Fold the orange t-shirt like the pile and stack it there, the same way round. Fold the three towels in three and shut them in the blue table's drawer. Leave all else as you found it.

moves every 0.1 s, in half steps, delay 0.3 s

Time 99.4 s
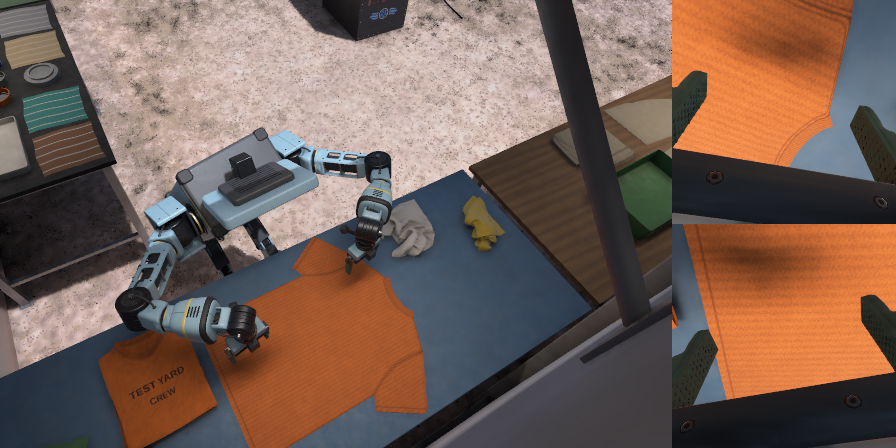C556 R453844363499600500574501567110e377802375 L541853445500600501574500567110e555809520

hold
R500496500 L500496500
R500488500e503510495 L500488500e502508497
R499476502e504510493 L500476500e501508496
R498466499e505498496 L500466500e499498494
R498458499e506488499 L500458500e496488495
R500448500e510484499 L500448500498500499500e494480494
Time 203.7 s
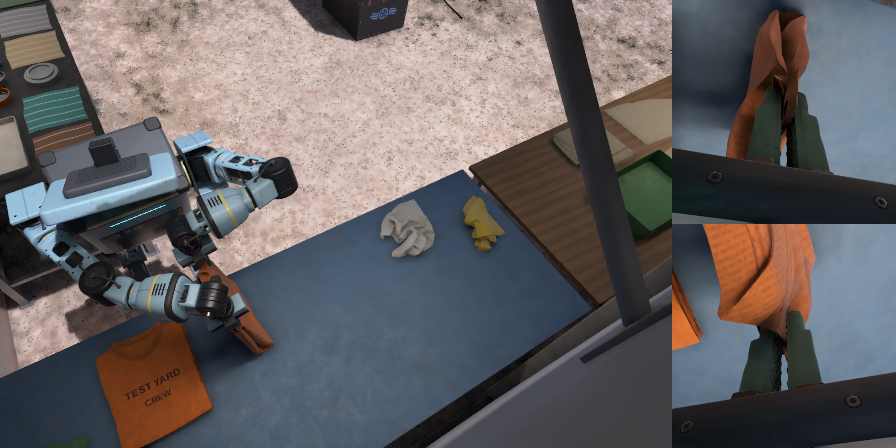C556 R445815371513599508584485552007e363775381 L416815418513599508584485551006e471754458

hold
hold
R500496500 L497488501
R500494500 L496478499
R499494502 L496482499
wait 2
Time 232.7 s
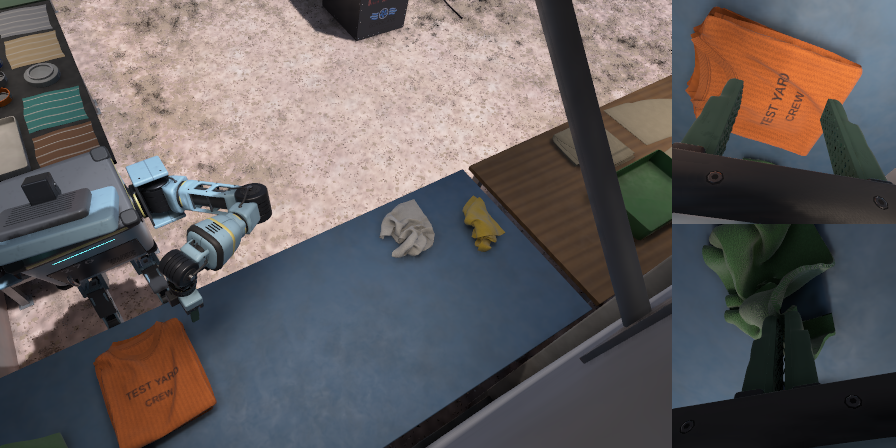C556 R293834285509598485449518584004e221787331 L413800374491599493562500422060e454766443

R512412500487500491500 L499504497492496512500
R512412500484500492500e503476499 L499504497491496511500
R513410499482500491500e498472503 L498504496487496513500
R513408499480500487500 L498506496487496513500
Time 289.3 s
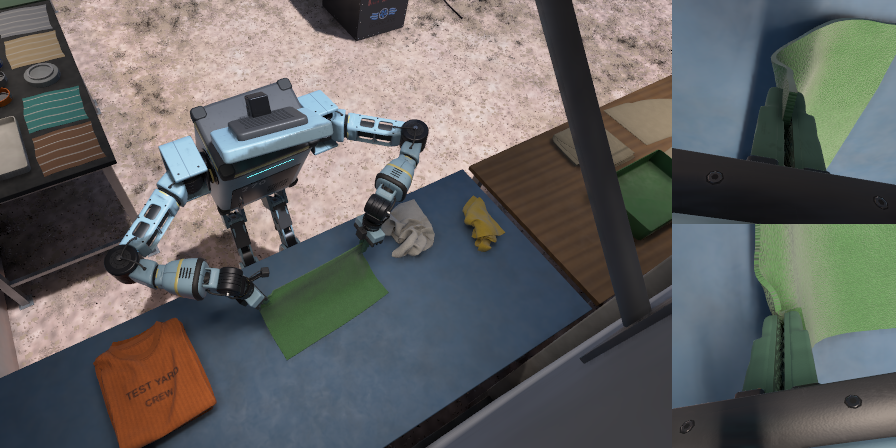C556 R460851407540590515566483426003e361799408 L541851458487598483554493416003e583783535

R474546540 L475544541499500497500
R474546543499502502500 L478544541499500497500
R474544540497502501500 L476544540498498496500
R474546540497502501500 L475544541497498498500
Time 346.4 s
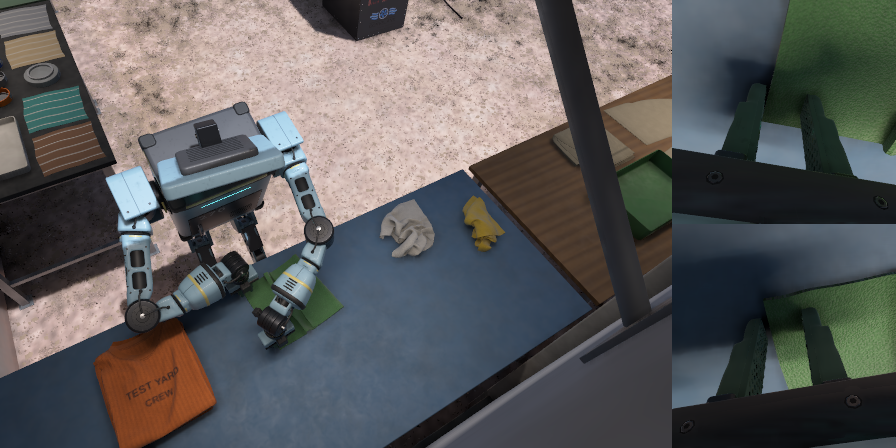C556 R438881428506600504581493558028e374822378 L472881380506600504582493557028e503805444

hold
R502504501501500498497 L504500501501500498500
R503504502 L504500501501500498497
R503504502501500498497 L503502502501500498500
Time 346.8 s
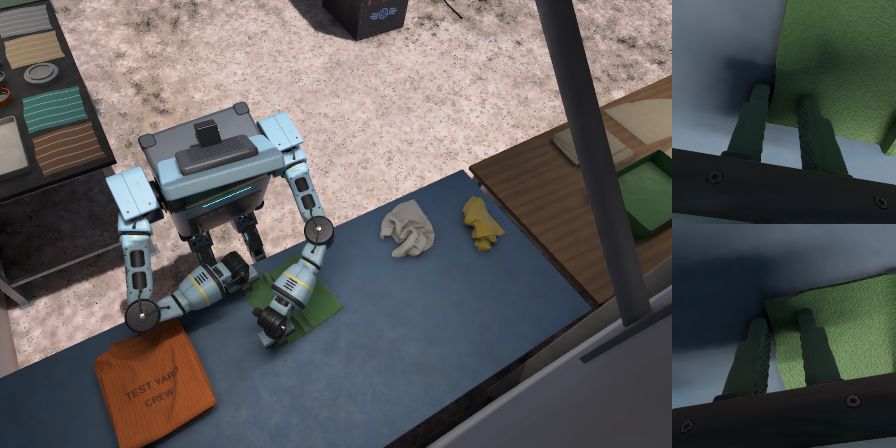C556 R439881428507600505581492558022e374822378 L472881381506600505582492557022e503805444

R503504502 L503502502501500498497
R503504502501500498497 L503502502502500497500
R503504502 L503500502502500497497
R503504502501502498500 L503500502
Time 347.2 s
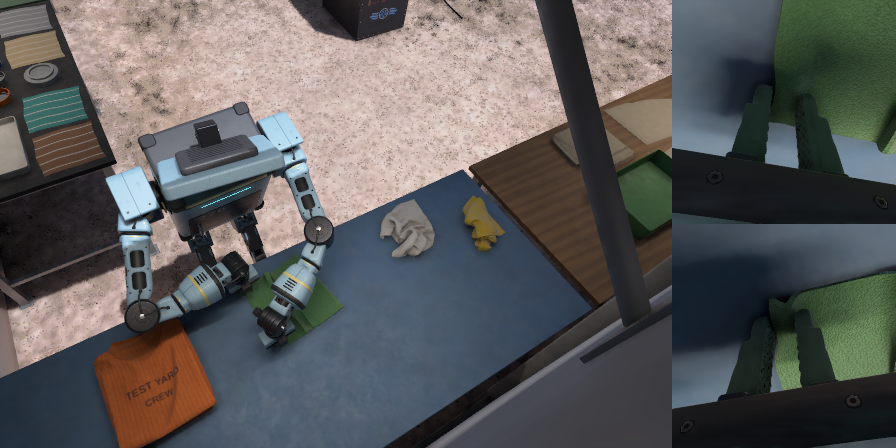C556 R439881428508600506581490558018e374822378 L473881381507600505582491557017e503805444

R503504502 L503502502501500498497
R503504502501500498500 L503502502
L502502501501500498497
hold
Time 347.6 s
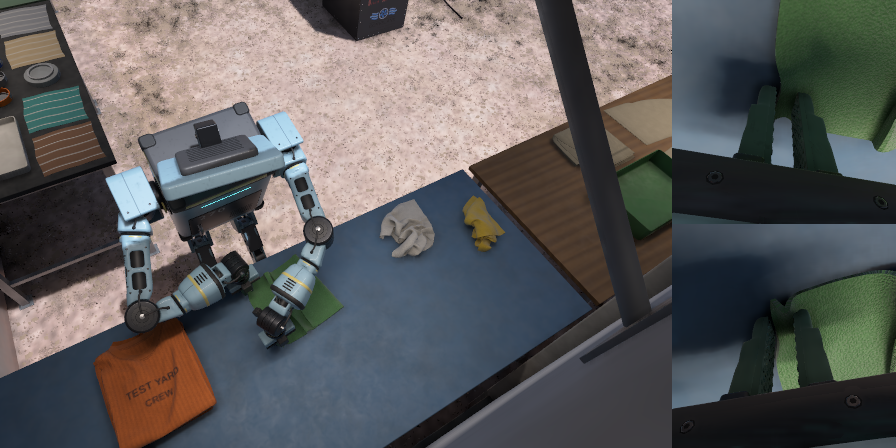C556 R440881429509599506581489557016e374823378 L474881382509599506581489557011e502805444

R500504500500500500497 L500500500500500500497
R500504500500500500496
hold
L501502498
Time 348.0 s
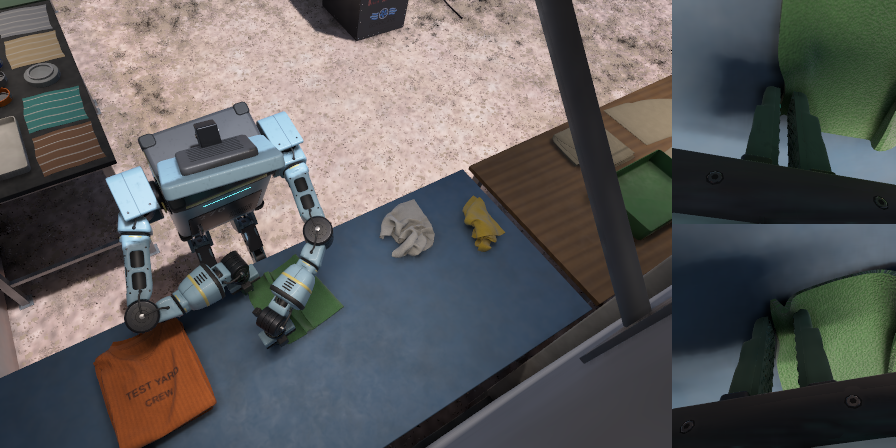C556 R440881429510599507581488557015e374823378 L474881382510599507581488557000e502805444

hold
L500502500
hold
R499504502502500501493
R499504502502500501493
R499506502500500500495
hold
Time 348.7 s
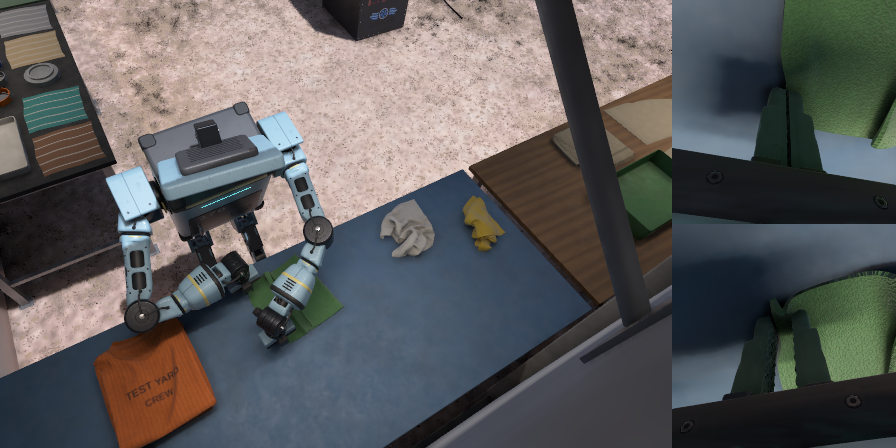C556 R440881429510599507581488557013e374823378 L474881382510599507581488557000e502805444

R496510499501500503500
hold
hold
R496510499501500503490
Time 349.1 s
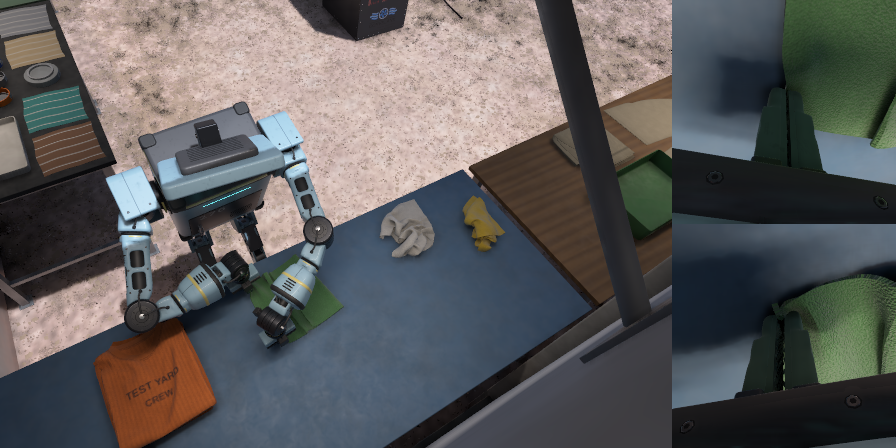C556 R441880429511599507581487557004e374823378 L474881382510599507581488557000e502805444

hold
hold
L500496500499500502532
L500490500498500503500
L499484497497500505500
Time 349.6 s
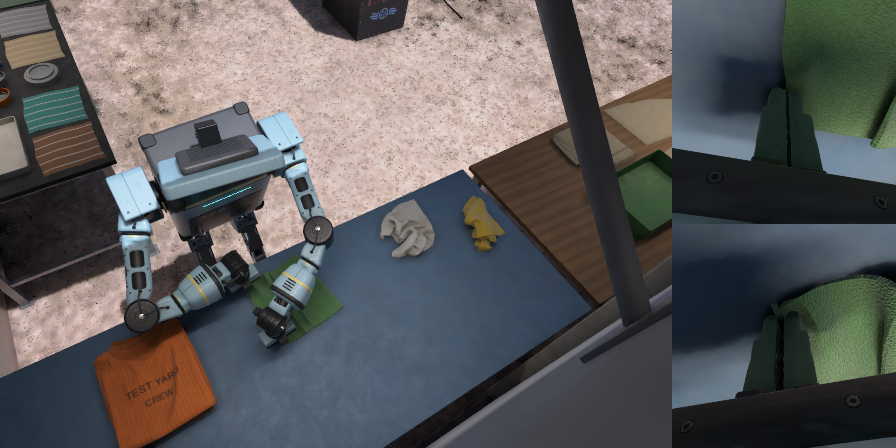C556 R441880429511599507581487557003e373823378 L474881382510599507581488557000e502805444

L499480497495500508500
L508484503495500508500
L516492508497500505500e530488513
L514496507498500503500
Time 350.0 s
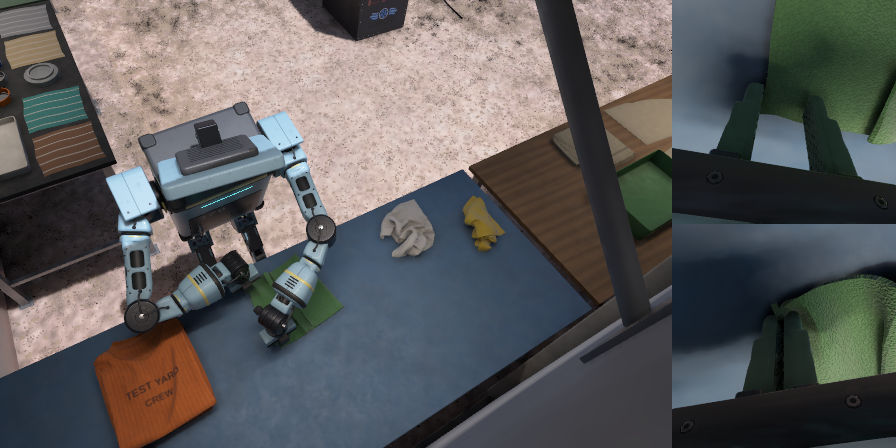C556 R441880429511599507581487557003e373823378 L474879382507600505582491557032e504804445

L511498505
hold
hold
L500502500
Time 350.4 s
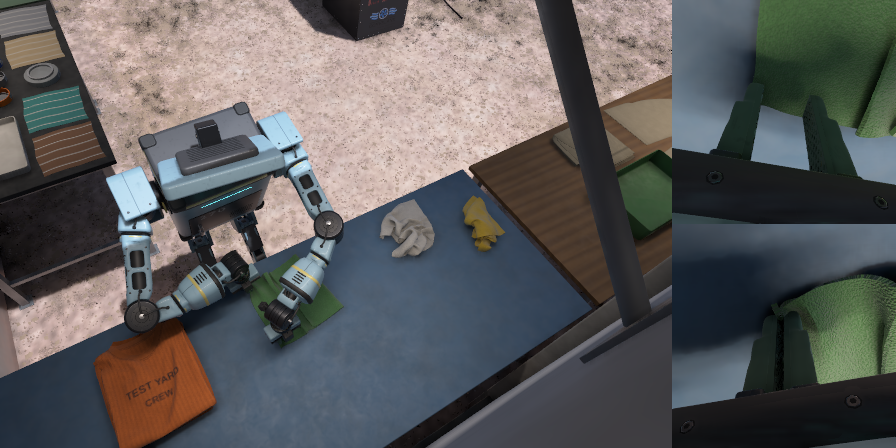C556 R441880429511599507581487557003e374823378 L476877383503600502582496557032e510802447

hold
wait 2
L489506495498500503500
L481510492496500507500
L486508493497500505500
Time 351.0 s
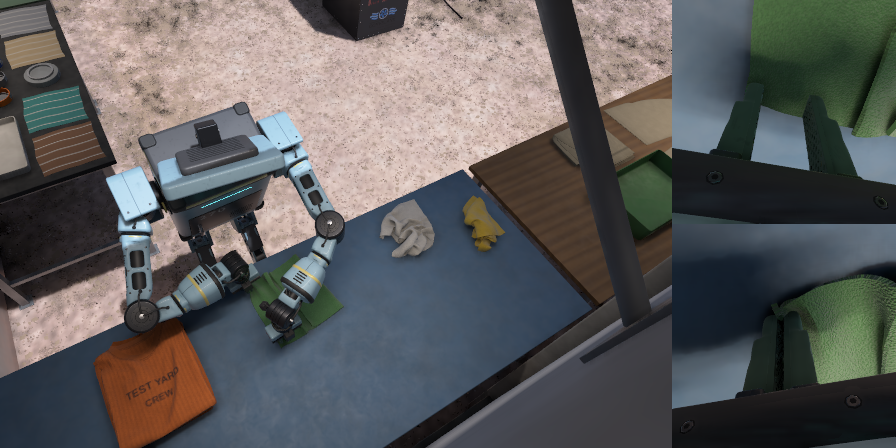C556 R441880429511599507581487557003e374823378 L477877384503600502582496557032e511802448

L495502497
hold
hold
L501512498
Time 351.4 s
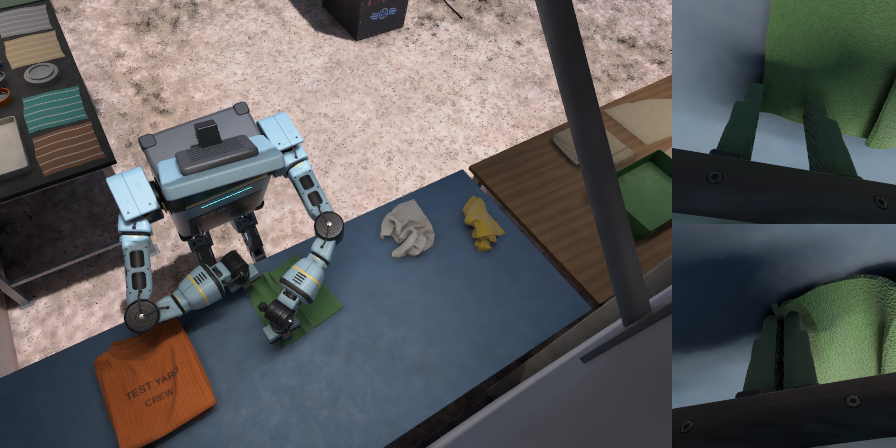C556 R441880429511599507581487557003e374823378 L474879383500600500582500557032e510804448

L501522498
L500518500
hold
hold
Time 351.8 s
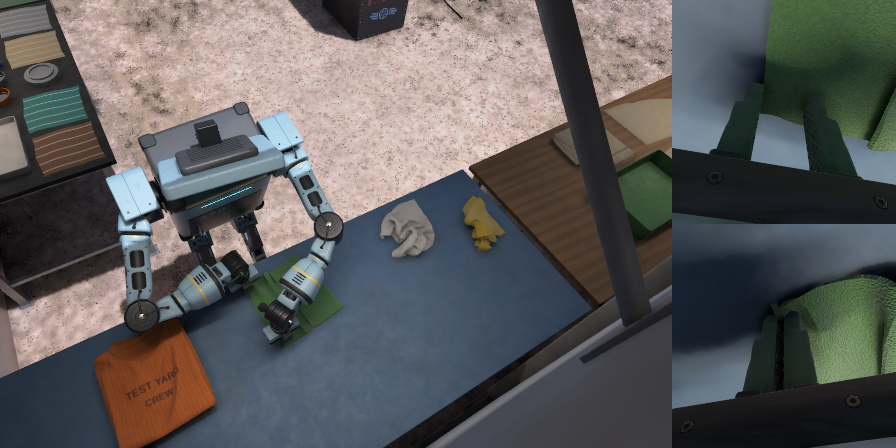C556 R441880429511599507581487557003e374823378 L474880382500600500582500558032e510804448

L500504500500500500497
L502504501500500500496
L503502502500500500508
L503502502502500501497
L503504502
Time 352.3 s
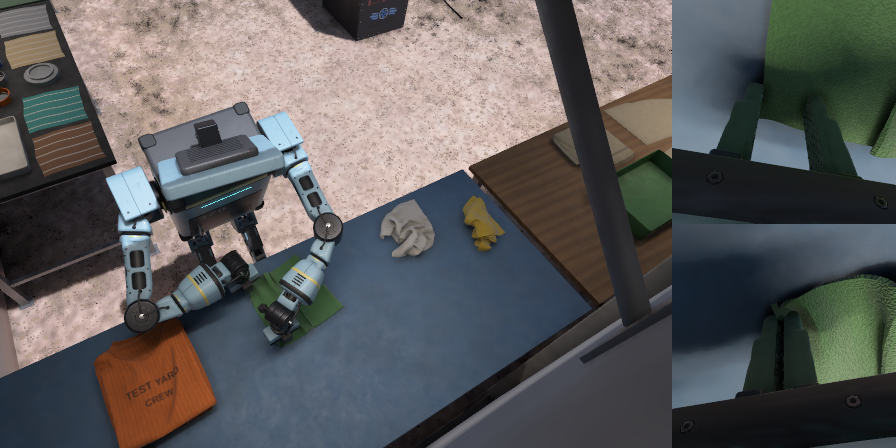C556 R441880429511599507581487557003e374823378 L474881382500600500582500557031e510805448

L502504501500500500497
L503502502
L503502502500500500497
hold
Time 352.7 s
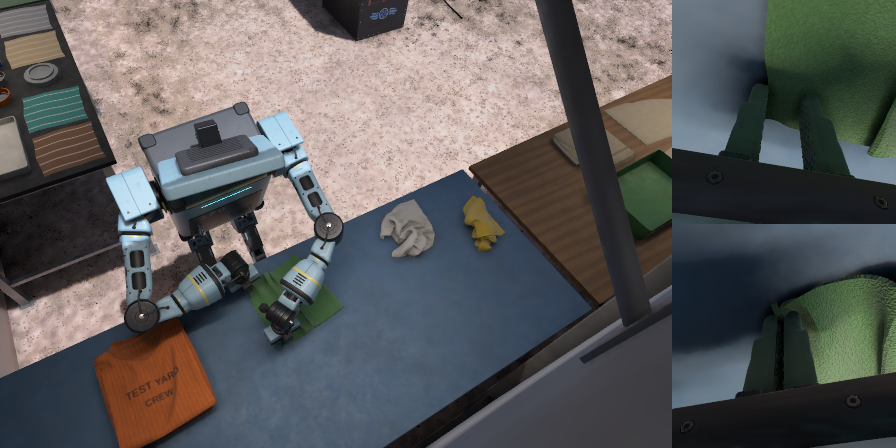C556 R441880429511599507581487557003e374823378 L475881383500600500582500558022e510806448

L502504501500500500497
L503504502
L503502502500500500497
hold
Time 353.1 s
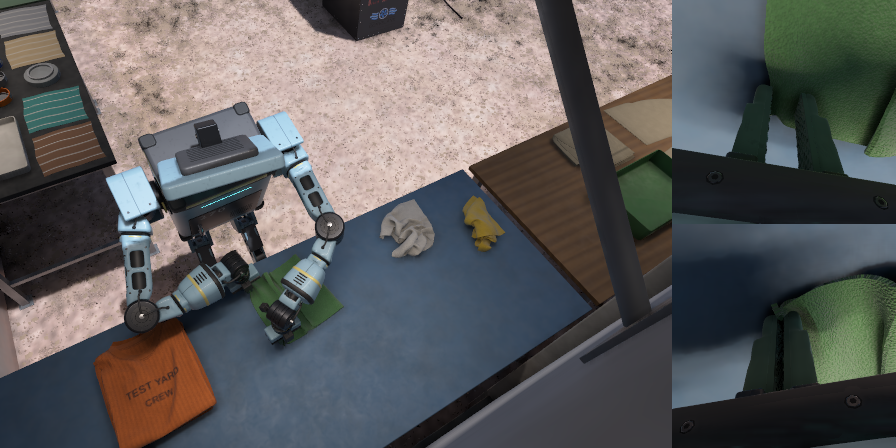C556 R441880429511599507581487557003e374823378 L475881383500600500582500557019e511805449

L502504501500500500497
hold
L500502500502500501497
hold
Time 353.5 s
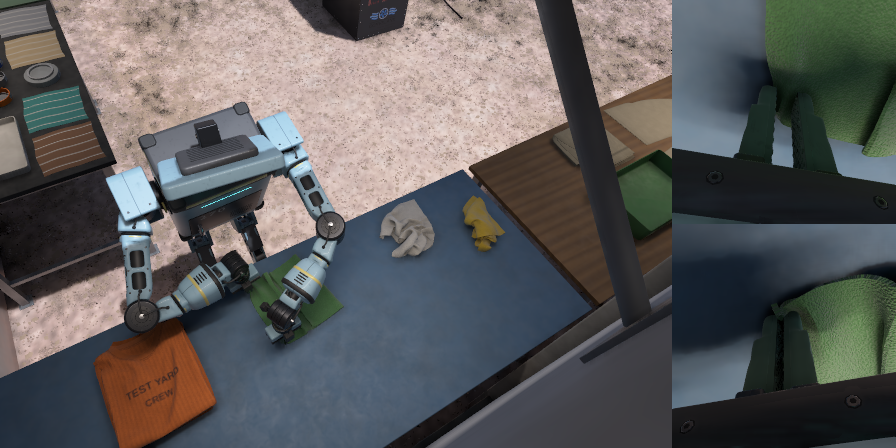C556 R441880429511599507581487557003e374823378 L476881384500600500582500557014e512805449

L501504498500500500497
hold
hold
hold
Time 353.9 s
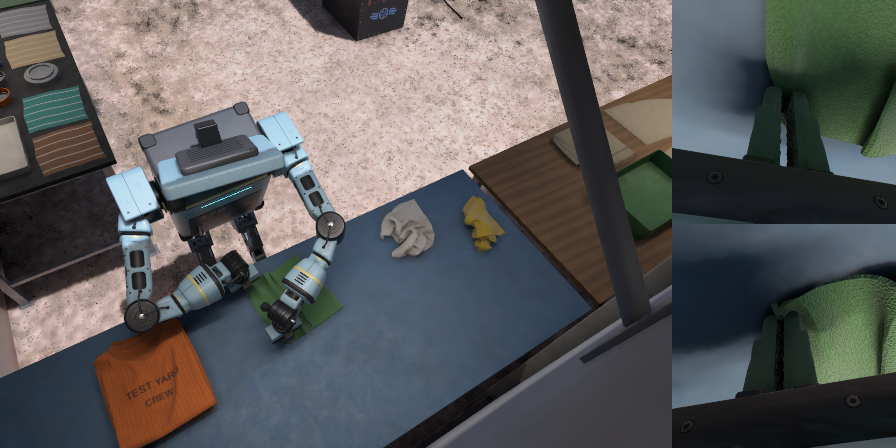C556 R441880429511599507581487557003e374823378 L476881384500600500582500557006e512806449

hold
R494508487499498504500 L499500490501498498500
R490502475497496508500 L500494478502494497500
R488490463495492508500 L498484467503490495500
R488478461495490508500 L497472465503490495500
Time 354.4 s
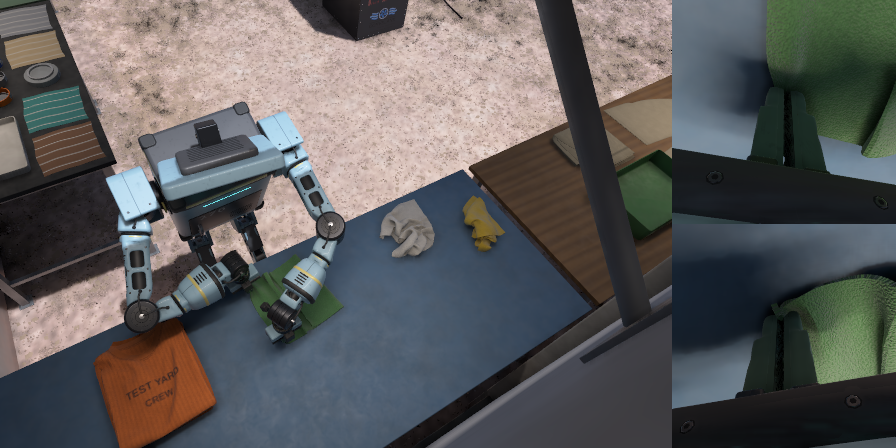C556 R441880429511599507581487558003e374823378 L476881384500600500582500558003e512806449

R490462472496492507500 L493458474503492495500
R490452486 L492452487
R495448497497498505500e512464489 L497448498497498501500e510468499
R505448503496498507500 L504450505494500506500e532468509
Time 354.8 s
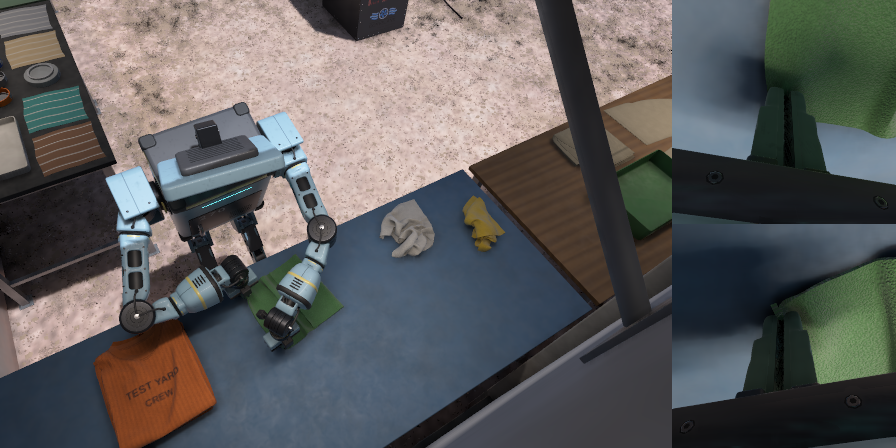C556 R438877422505600504578493562003e372819376 L475877377503600503578496563003e505804445

R516454513496498507500 L517454511495500508500
R523460520496500507500 L524460518496500507500
R528466523495500508500 L528466523496500507500
R531470525496500507500 L531472525496500507500
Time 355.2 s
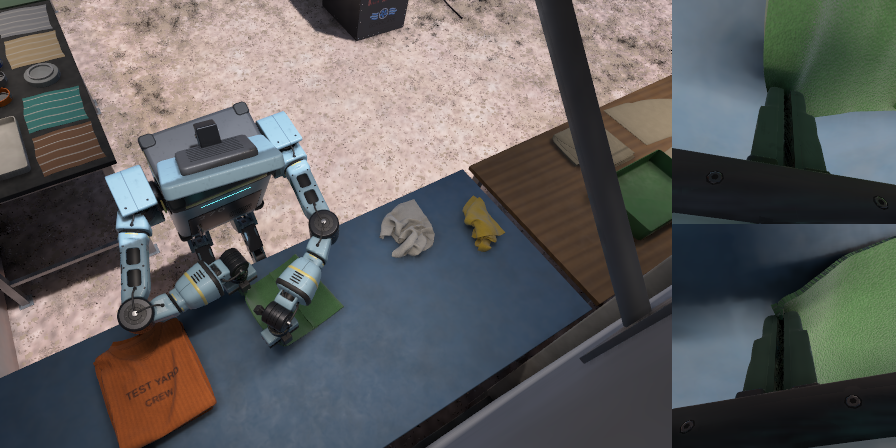C556 R438866421502600501577498564003e375811374 L475866377502600500577498564003e506798445

R528480523497500505500 L528480523497500505500
R521488516498500503500 L521486516
R511494509 L509494508
R503498502
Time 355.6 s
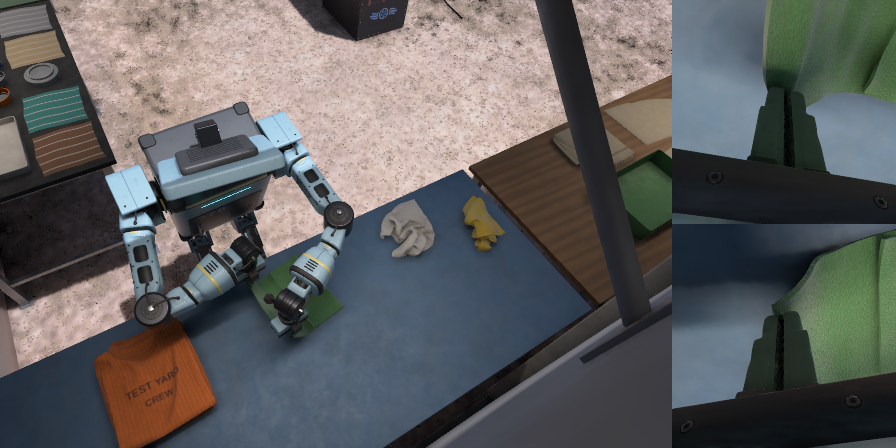C556 R444858426497600498577504564003e387808376 L482859382497600497577504563003e517794451

hold
hold
hold
hold
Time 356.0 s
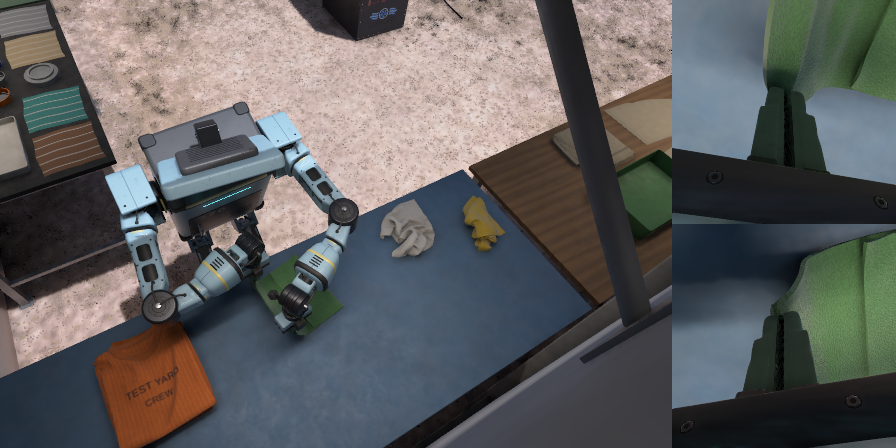C556 R446857428496600497577505564003e392807377 L483857383496600497577505563003e521794453

B500502500
B499507500
B498515500
B497522500
B496528500
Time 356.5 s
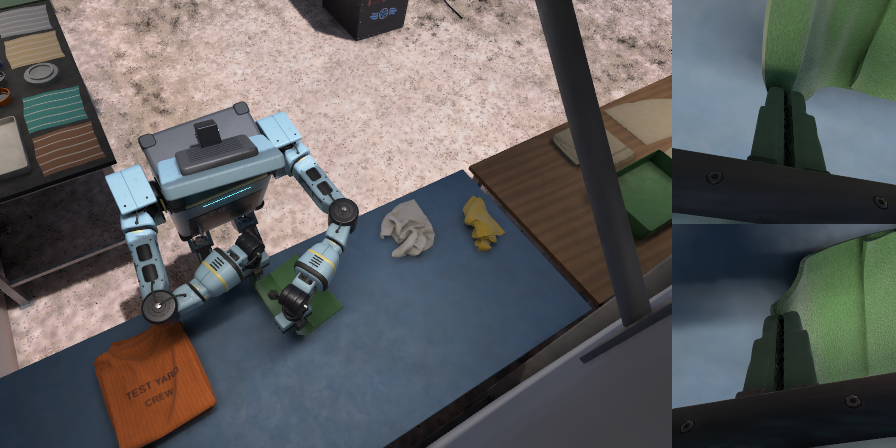C556 R447857428496600497577505564003e393807378 L484857384497600497577504563003e522794454

B496531500
L500500500499500502500 B496532500
B496530501
B496527501
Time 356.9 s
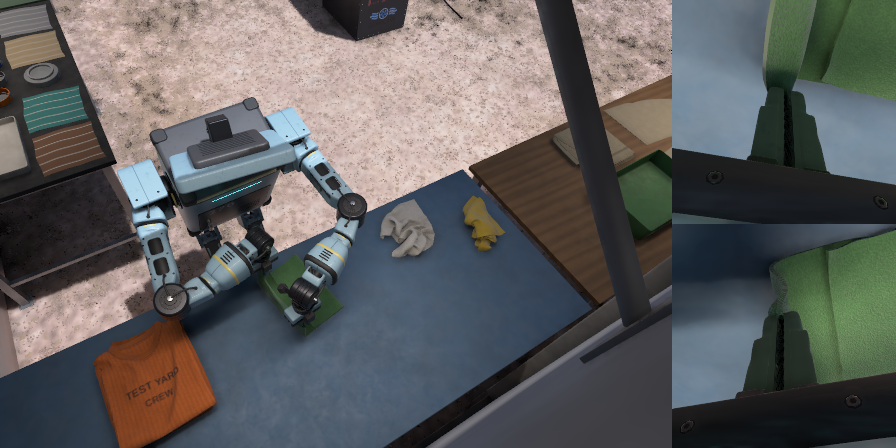C556 R455857435496600497577505564003e399807383 L492857390497600497577505563003e528794459

B497522500
B498516500
B499508500
hold
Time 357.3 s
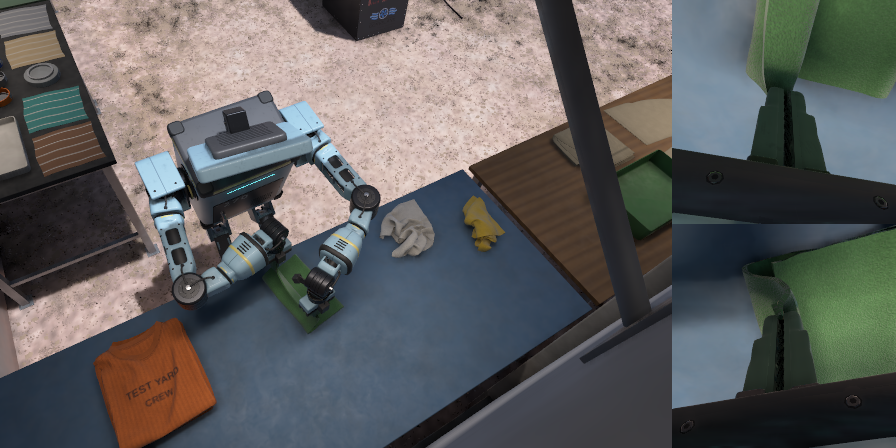C556 R465857443496600497577505564003e409807391 L502857399496600496577506563003e538794468

hold
hold
hold
hold
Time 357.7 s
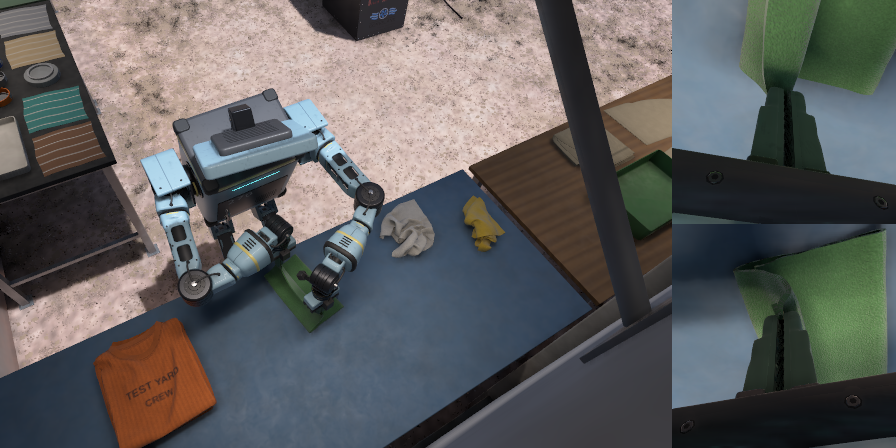C556 R467857445496600497577505564003e413807394 L504857401496600496577505563003e542794471

hold
hold
R505504503499500502500 L503504502499500502500
R511510509498500503500 L509510508498500503500
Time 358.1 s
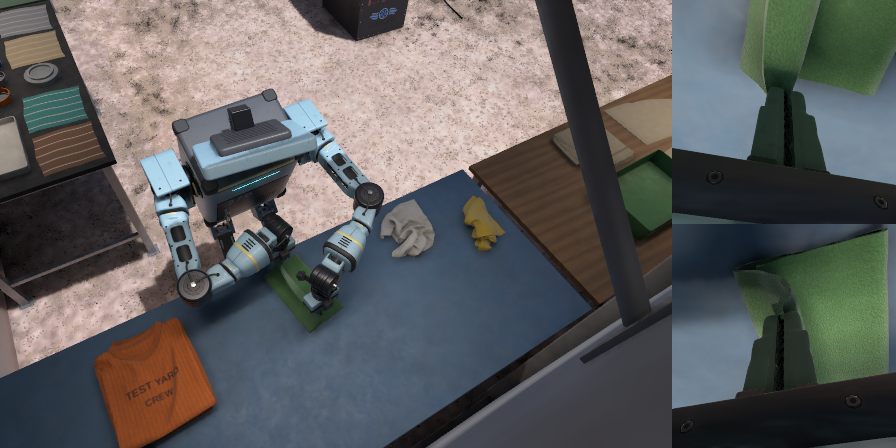C556 R467857445496600497577505564003e413807394 L504857400496600496577505563003e542794471

R516516515496500507500 L514516512496500507500
R520520518493500507500 L518520512493500507500
R521524516493500507500 L518524512493500507500
R521526516493500507500 L517526514495500508500
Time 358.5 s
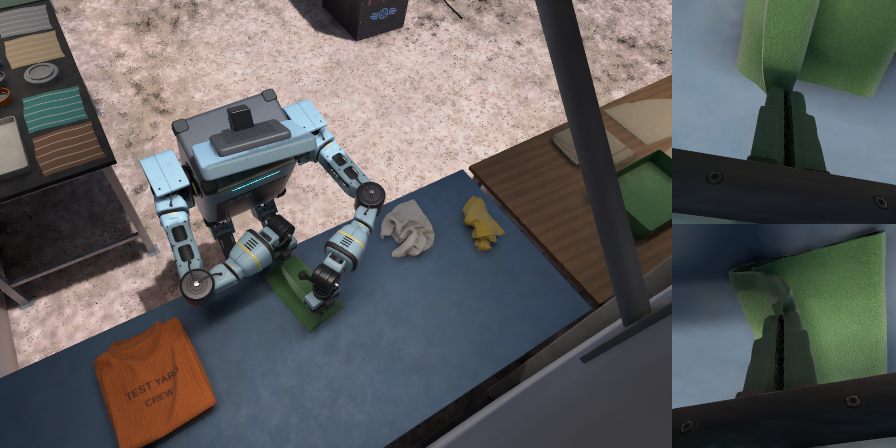C556 R469859446494600496577507564003e415808395 L505859402494600495577507563003e543794472

R518526517495500508500e542492520 L516526513495498508500
R518526517495500508500e542480520 L516528513495498508500
R517528514493500507500e540490524 L516530513493500507500
R516530513493500507500 L514528512493500507500
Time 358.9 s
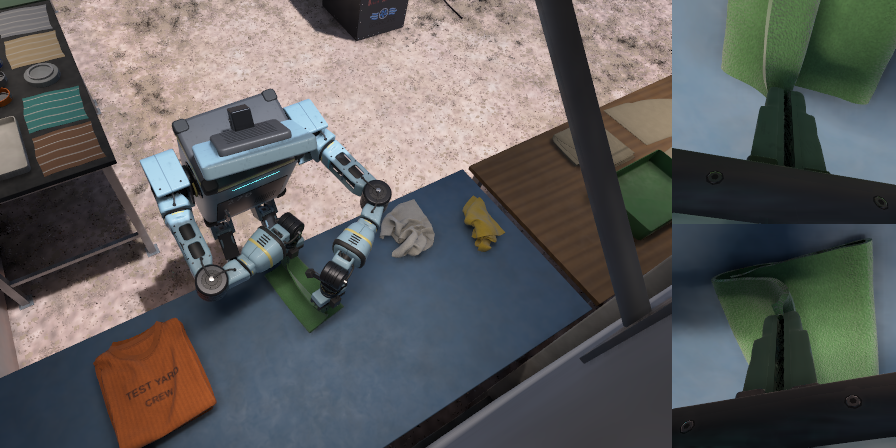C556 R473864450489599491576515563003e423809400 L509864404489599491576515563003e549798478

R514532512495500508500 L512532510495500508500
R515528510495500508500 L512528508495500508500
R511524509494500506500 L508526505494500506500
R506518506495500504500 L507518504495500504500
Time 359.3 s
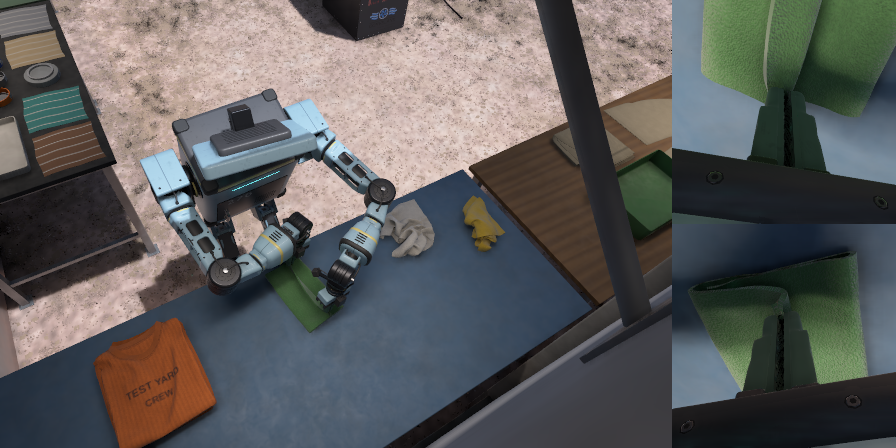C556 R477871453483598486575522562003e432808405 L512870407483598486575522562003e553803483

R503510502 L502510504
hold
R500500500
hold
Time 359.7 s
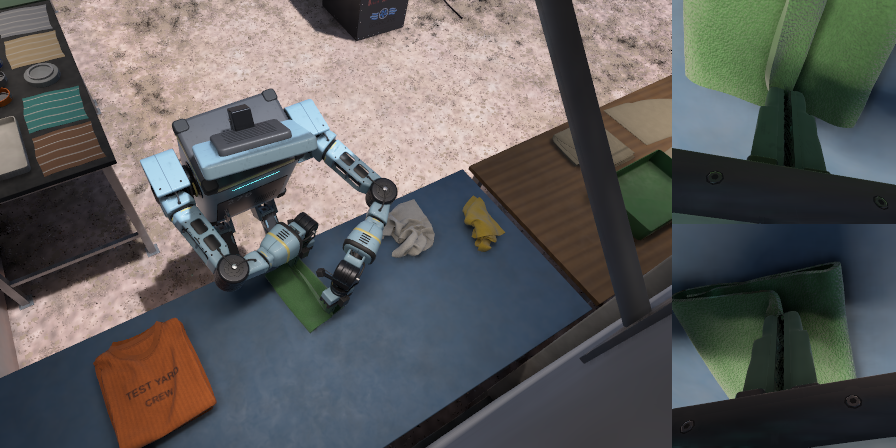C556 R479875455479596482574528561003e436810410 L514875408479596482574527561003e555807487

hold
Re496512502
Re491528503
Re489536505
R499500502498500503500 L500500500498500503500
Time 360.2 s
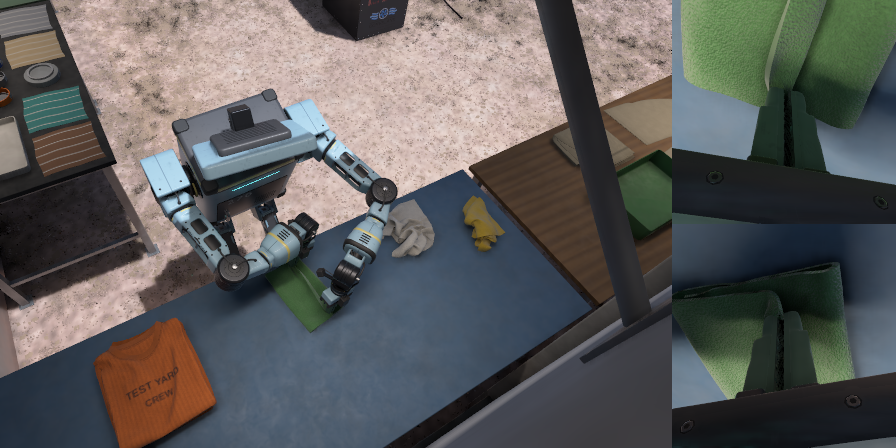C556 R479875455479596482574527561003e436812410 L514875409479596483574527561003e555807488

R499500502495500508500 L503498499495500508500
R502498501488500514500e532478521 L503498502488500514500
R503498502484500521500e547464531 L503500502484500521500
R505496503482500524500 L503496502480500523500
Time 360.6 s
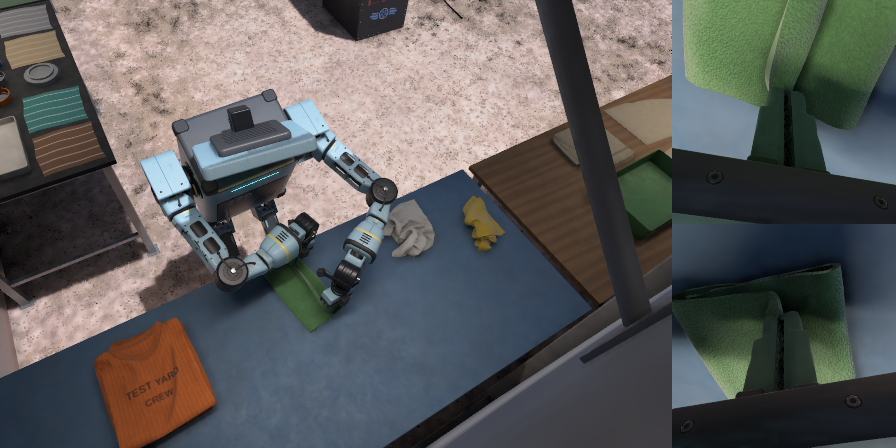C556 R479875455478596482574529561003e435816411 L514875409478596482574529561003e556808488

R503498502479500525500e545486544 L504498505479500525490
R501498503481500521500 L505496503483500522500
R502496501486500517500e523506534 L503498502486500517500e510512528
R502496501492500512500 L502498501491500511500
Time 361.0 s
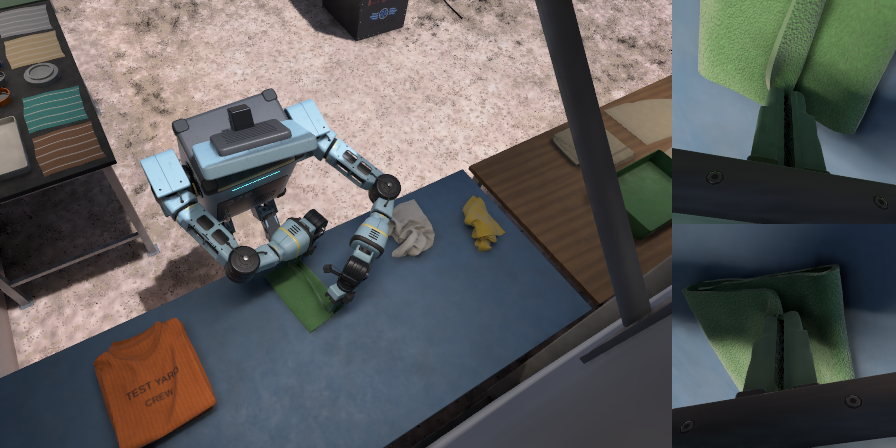C556 R479875455463588470568547556003e444811417 L515875409464588470568547556003e559811496

L500500500
hold
hold
hold
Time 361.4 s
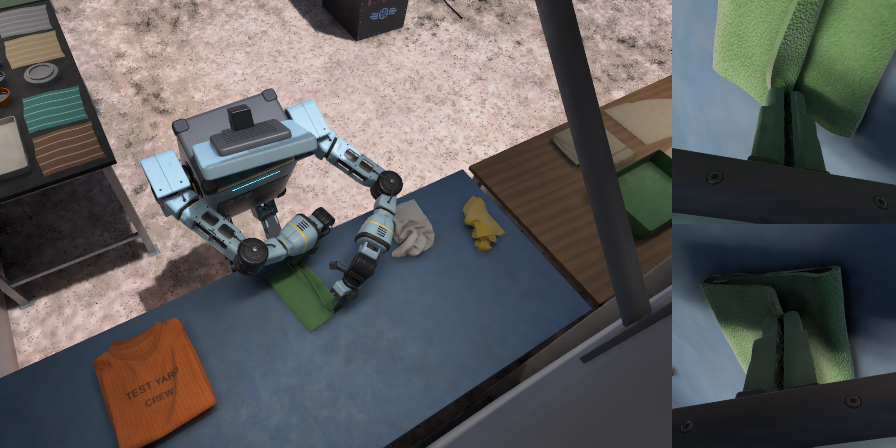C556 R480874455454581463562559551003e449812425 L515875410455581463562559552003e562814503

R505500503503500495519 L507500504502500497519
R511500509507500490500e500488493 L512500510507500490500
R517500514512500486500e501478491 L517500514512500486500
R522500517514500483500e496484488 L521500519515500484500
R524500518516500479500e491494485 L524498518515500481500
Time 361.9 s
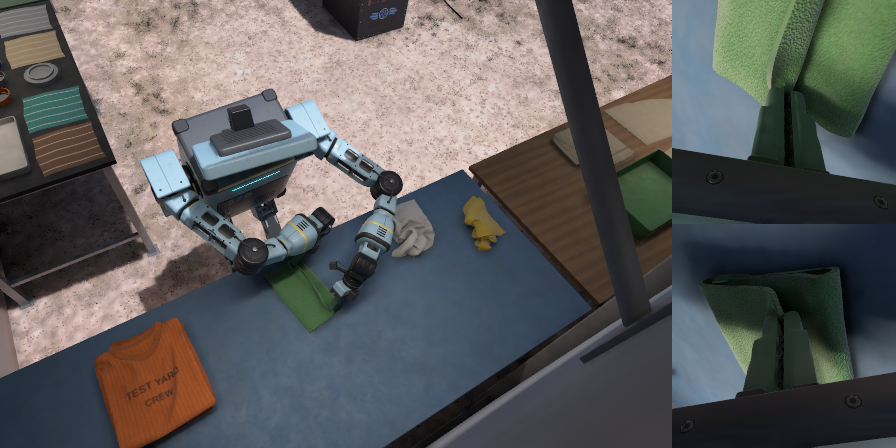C556 R480874456456582463563558552008e449812425 L516875410456582463563558552008e562814503

R524500518516500479500 L525500521516500479500
R522494517516500479500 L523496520516500479500
R522492517515500481500 L523492520518500480500
R521486516514500483500 L524484518517500482500
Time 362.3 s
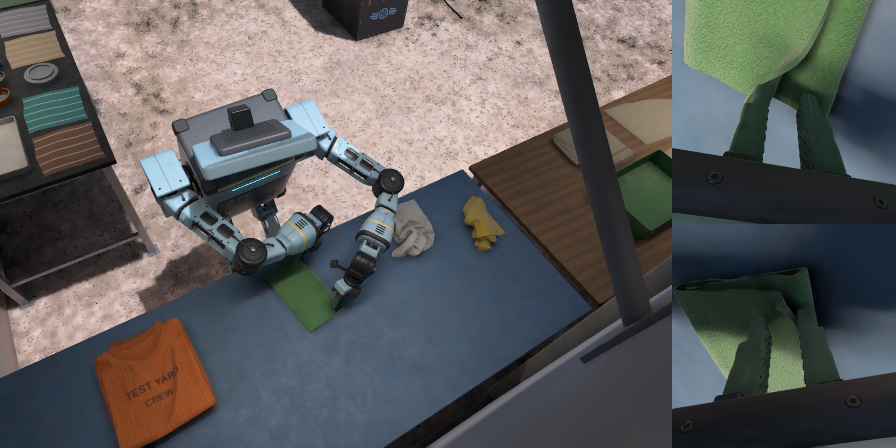C556 R484874459466590472569544557022e448809422 L520874414466590472569544557022e563810501

R519480515514500483500 L522478517514500483500
R512480510512500486500 L516480513512500486500
R507484507508500491500 L509486508508500491500
R505492503 L505492503
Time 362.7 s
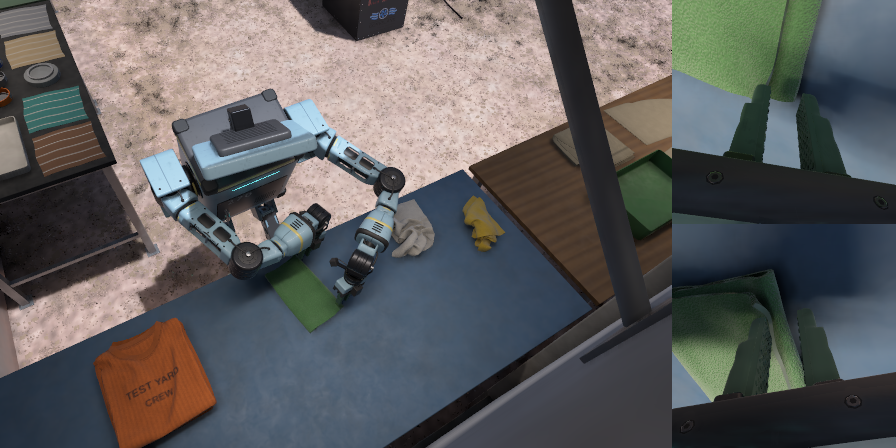C556 R489872463479596483574527561022e446809419 L525872418479596483574527562022e563804498

hold
hold
L500500500
R498498499500500500540 L500496500500502500540
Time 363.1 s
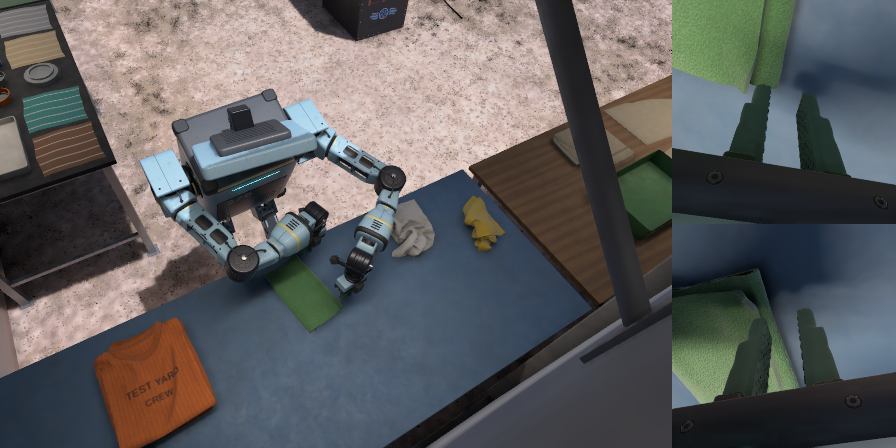C556 R491869465487598489576517563022e444808416 L528869420487598489576517563022e563801497

R493484500502500497540 L503480507502508497540
R487468498504498493540 L507458512503516492540
R476448496508496491540 L510432518505526489540e507454500
R468434491510496488540 L512416525507536486540
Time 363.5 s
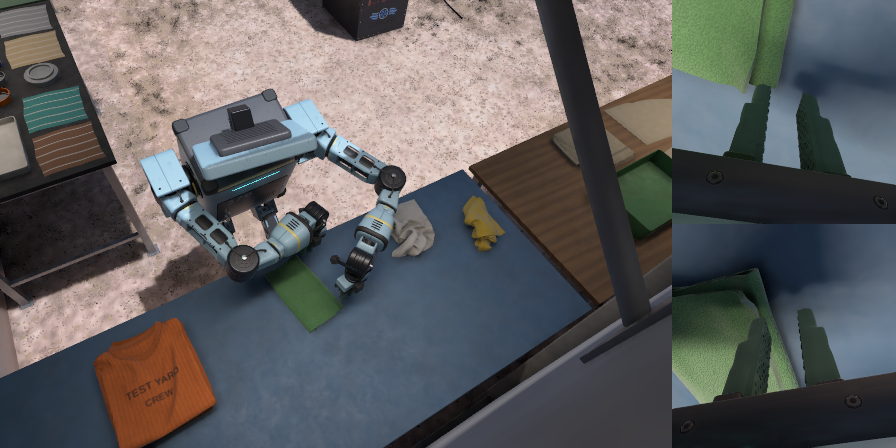C556 R491869465486598489576517563029e444808416 L528869420486598489576517562023e563801497

R463426483512494486538 L516408530509542482540
R460424476512490486500e445466449 L517410533511544483529
R459426468507476493500 L519416534507544490500
R455426459503462499500 L517420535502542497500
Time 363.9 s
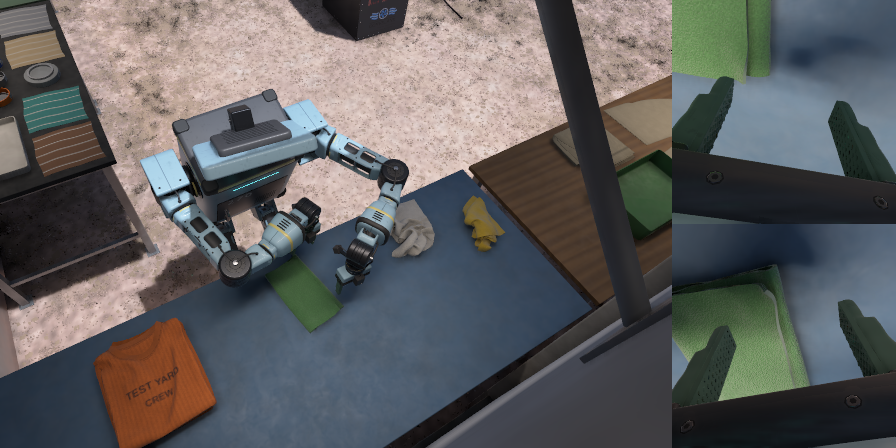C556 R486859464494600494575509565086e438805409 L530856424493600494588509547080e564793498

R454430453502456501500 L518428538501538498500
R455432449502456501500e439434462 L517430535501536498500
R454434443499456502500e434430466 L516434534503536499500e510468533
R453436440499458502500e430452471 L516438534502536501500e509468534
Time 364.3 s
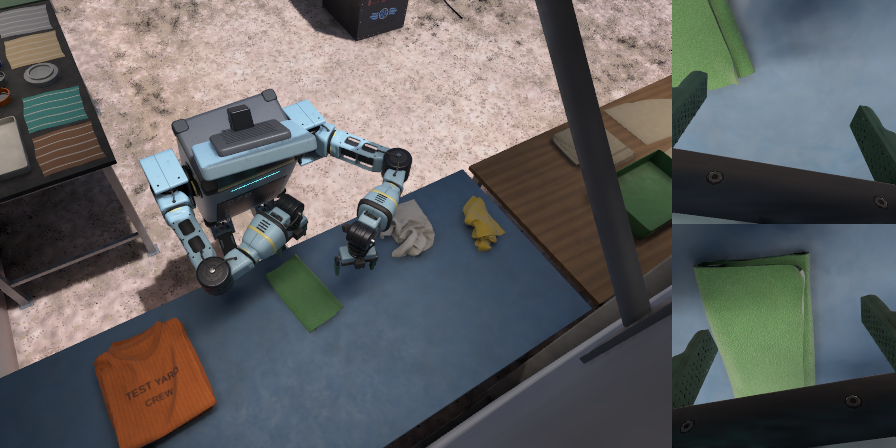C556 R477842457500600500563500577110e427797399 L534837431500600499599500517109e566783502

R452440438502458501500e423454476 L519442536500534500500
R453444433500460500500e419452481 L518450538500534500500
R455446430500462500500e418456487 L517452535500534500500
R454450429499462502500e417458491 L517458535503532499500
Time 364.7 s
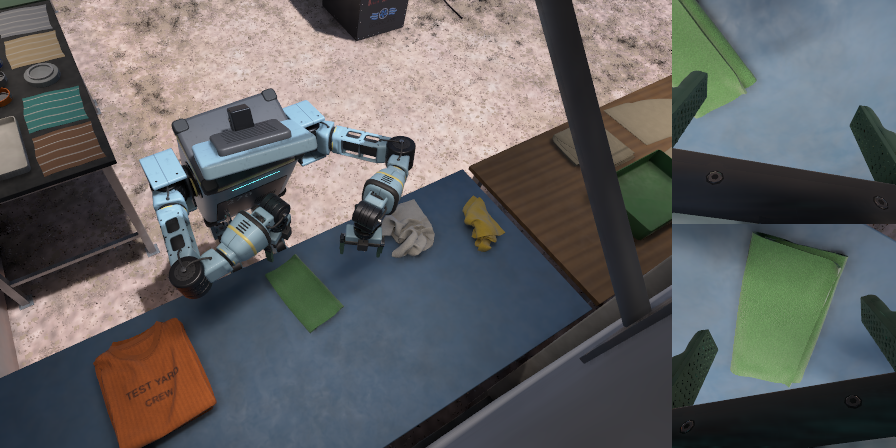C556 R467827445501600500535500594110e412785391 L537822439500600500599500489109e568776509

R456452425499462502500e420468495 L517462535503530499500
R457456424500464500500e421472500 L517470535500530500500
R458458422500466500500e423472504 L517472535500528500500
R458464422499466502500e435486505 L516480534501528498500
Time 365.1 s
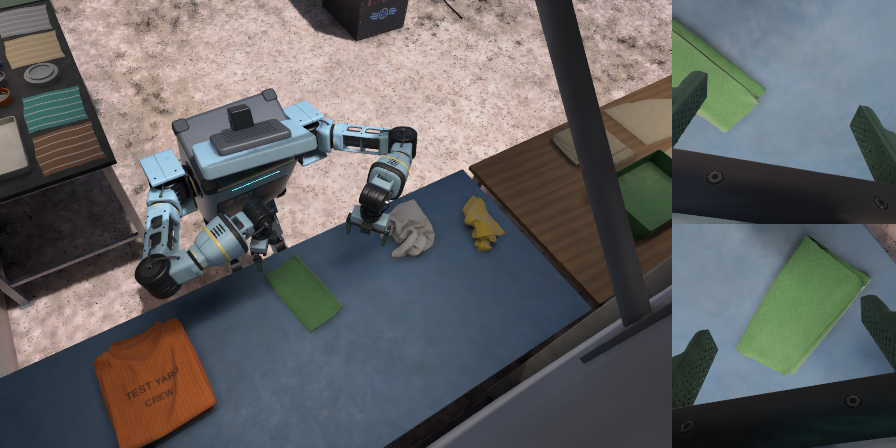C556 R458816429500600500506500600110e394775388 L541811447500600500593500464109e570773517

R465472436499472502500e450484508 L513484528501522498500
R478480454500482500500e463478509 L511490519500516500500
R489490476500490500500 L505496511
hold
